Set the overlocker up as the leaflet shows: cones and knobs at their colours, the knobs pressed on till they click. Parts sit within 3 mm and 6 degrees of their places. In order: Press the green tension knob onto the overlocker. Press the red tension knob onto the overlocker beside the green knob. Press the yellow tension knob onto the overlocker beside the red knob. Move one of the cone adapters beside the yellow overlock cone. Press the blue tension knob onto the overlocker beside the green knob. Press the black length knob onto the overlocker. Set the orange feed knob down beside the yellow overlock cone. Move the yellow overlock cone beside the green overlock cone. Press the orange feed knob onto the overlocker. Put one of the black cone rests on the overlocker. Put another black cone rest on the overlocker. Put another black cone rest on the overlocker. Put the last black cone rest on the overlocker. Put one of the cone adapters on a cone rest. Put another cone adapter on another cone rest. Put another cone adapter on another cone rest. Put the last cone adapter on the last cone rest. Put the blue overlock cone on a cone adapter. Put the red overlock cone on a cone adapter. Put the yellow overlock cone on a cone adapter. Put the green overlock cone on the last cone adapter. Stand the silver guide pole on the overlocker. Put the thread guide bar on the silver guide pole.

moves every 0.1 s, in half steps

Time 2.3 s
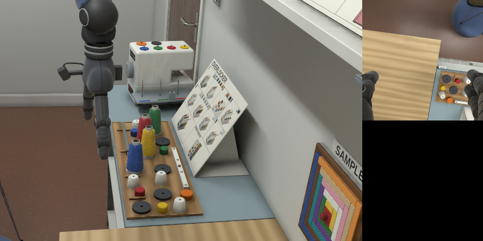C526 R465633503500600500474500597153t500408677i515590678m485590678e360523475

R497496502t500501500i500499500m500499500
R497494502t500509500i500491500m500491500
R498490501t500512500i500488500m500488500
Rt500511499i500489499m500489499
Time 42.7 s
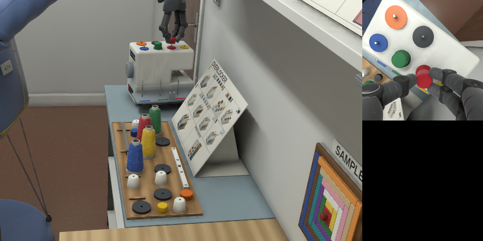C526 R505652749500600500564500577019t500479676i515520677m485519678e435556660

R500502500t500525488i500480491m500479491
R500506500t500526487i500479491m500478491
R500508500t500527487i500478491m500477491
R498508501
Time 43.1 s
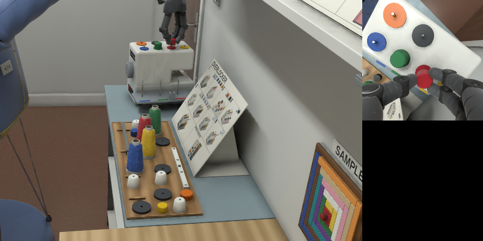C526 R505653749500600500564500577017t500480675i515520677m485519678e436557660

R497508500
R497508500
R497506500
R497508500
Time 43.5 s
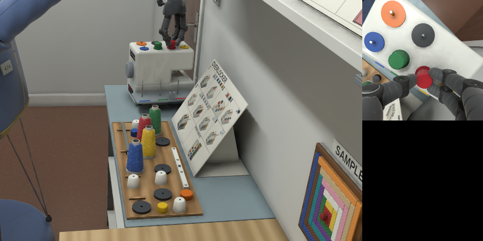C526 R505655749500600500564500577017t500480675i515520677m485519678e437558659

R498508501
R498510501
R497508500
R499512498
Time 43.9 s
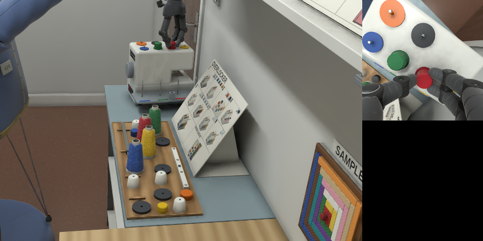C526 R505656749500600500564500577017t500480675i515520677m485519678e438559659

R500516500
R498518501
R500518500
hold
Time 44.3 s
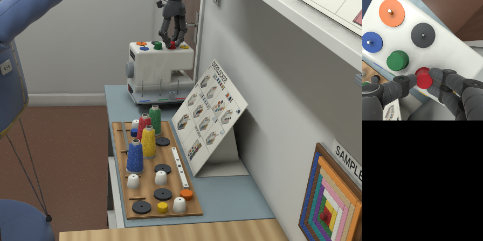C526 R505657749500600501564499577017t500480675i515520677m485518677e438559658

R498500501
hold
hold
R500500500
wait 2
R498498501500500500500
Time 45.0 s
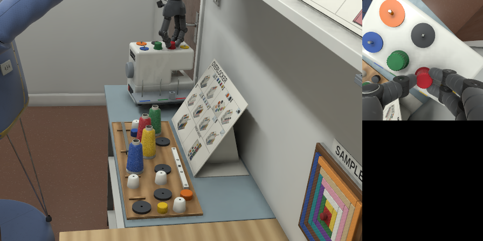C526 R505657749500600500564500577017t500480675i515520677m485518677e438559659

hold
hold
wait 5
Rt500521491i500484494m500483493
Rt500507497i500494498m500494498
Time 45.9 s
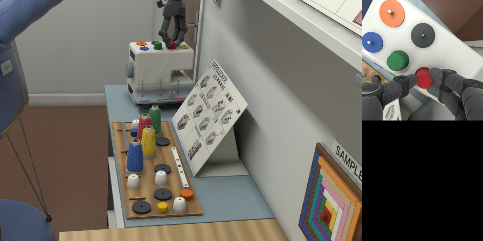C526 R505657749500600501564499577018t500479675i515520677m485518677e438559658

R500500500t500499500i500501500m500501500
R499502498497500500500t500498500i500502500m500502500
Rt500498500i500503500m500503500
Rt500497500i500503500m500504500
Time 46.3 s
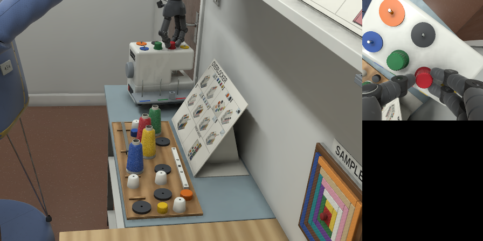C526 R505657749500600500564500577024t500476676i515523677m485521678e438559659

hold
Rt500499500i500502500
hold
R497496502
R498494501m500501500
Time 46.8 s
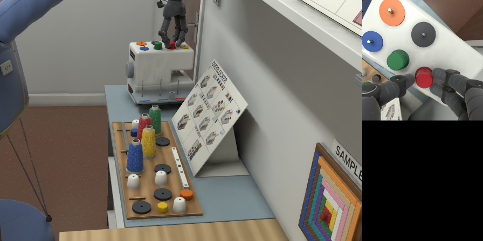C526 R505657749500600500564500577028t500475676i515526677m485524678e438559659

R498480501t500499500m500503500
R496462501t500498500i500501500
R482438499t500498501i500501501e471470505
R465426494t500498501e449448500
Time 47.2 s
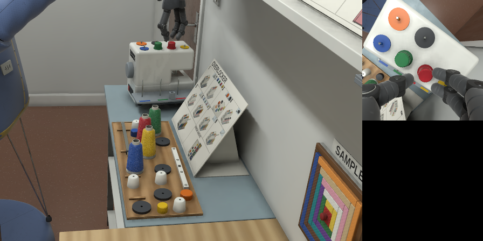C526 R503647749500600500564500577032t500473676i515527678m485527678e434555660

R437442481e454448470
R419474465500498500500e474464434
R435504434501494502500e495482407
R461522411501490502500e505492397
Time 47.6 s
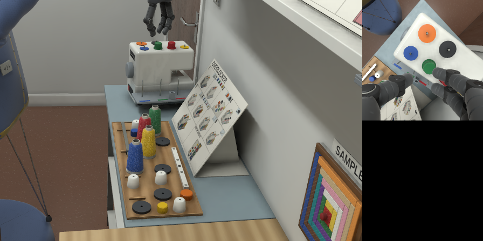C526 R489644738501600500561499579033t500472677i515527678m485527678e427546647

R482530397500488503500
R494532395498488501500
R502532399498488501500e505508409
R505532399498488501500
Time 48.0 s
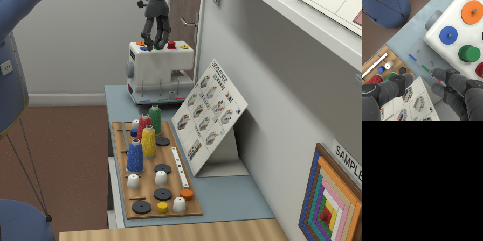C526 R489651716500600500554500584033t500472677i515527678m485527678e428546625

R509532399498486501500
R511532397498486501500
R509532399500486500500
R508532400500488500500
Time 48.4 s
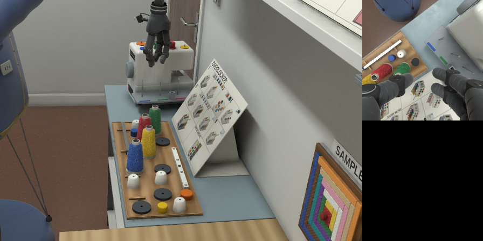C526 R491659693500600501545499589033t500472677i515527678m485527678e428549606

R509532399497486500500
R509532399497486500500e488514433
R509532399498486501500e485514433
R509532399500486500500e485516433
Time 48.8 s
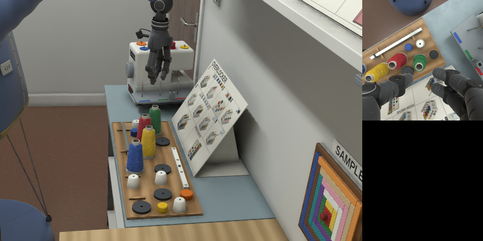C526 R493666670499600500535500594033t500472677i515527678m485527678e425552589

R509532399499486498500e485518436
R509530399499486498500e486524434
R509530399497484500500e491534431
R509532399497484500500
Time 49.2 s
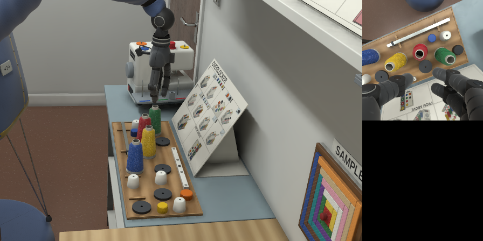C526 R496674648500600500524500597033t500472677i515527678m485527678e421557574

R511532400499486498500e497552421
R509532399500486500500e493554424
R509532399498486501500e485540436
R511530400497486500500e481528446
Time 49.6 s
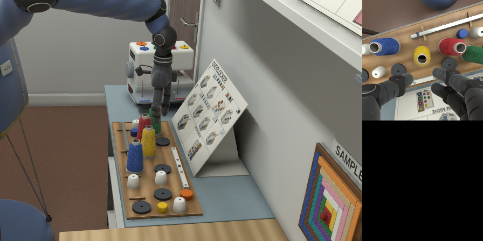C526 R498681628499600501515499599033t500472677i515527678m485527678e418567558

R511530400497486500500e479524450
R508532400499486498500e477526452
R509532399499486498500e481544441
R509530399499486498500e486558437
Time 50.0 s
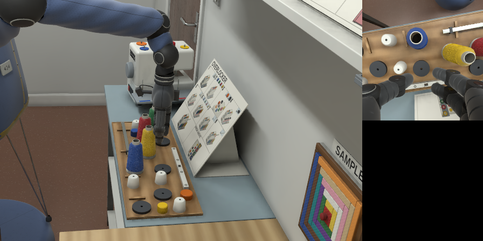C526 R500689603500600501503499600033t500472677i515527678m485527678e413573546

R510532396497486500500
R509532399497486500500
R509530401497486500500
R509530399499488498500
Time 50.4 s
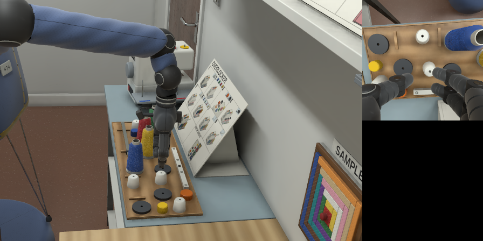C526 R502697581499600500492500600033t500472677i515527678m485527678e408582535

R509530399499488498500e484550457
R509532399497488500500e488550461
R509532401497490500500e489540470
R510528409499490498500e490528477
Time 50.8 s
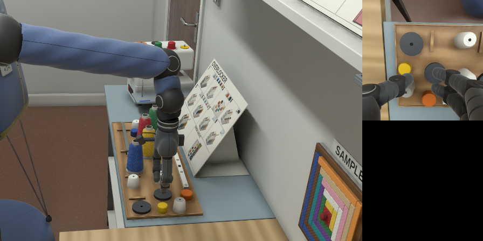C526 R505704558500600500484500599033t500472677i515527678m485527678e404591527

R507520428499492498500
R503514449497496500500
R501506476497498500500
hold
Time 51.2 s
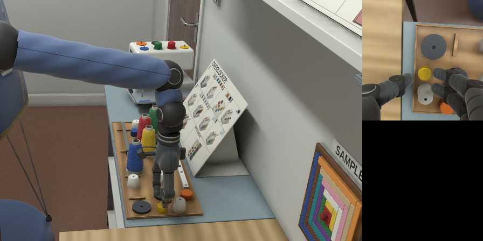C526 R506708549499600500481500598033t500472677i515527678m485527678e403594525

R498494501
R498494501499500498500
R498500501
R498516504e504526489
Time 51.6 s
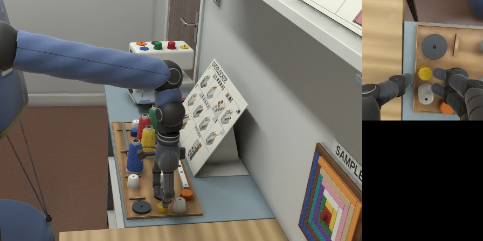C526 R506708549500600499481501598033t500472677i515527678m485527678e403594525

R497532505e509546483
R495534504
R497526502
R497512502
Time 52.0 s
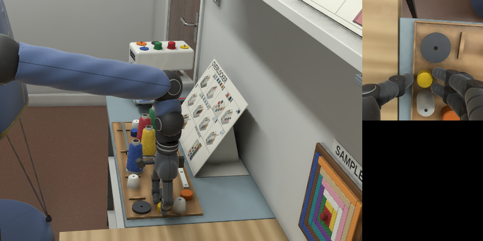C526 R505715549500600500481500598033t500472677i515527678m485527678e404600522

hold
hold
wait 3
R500494503
hold
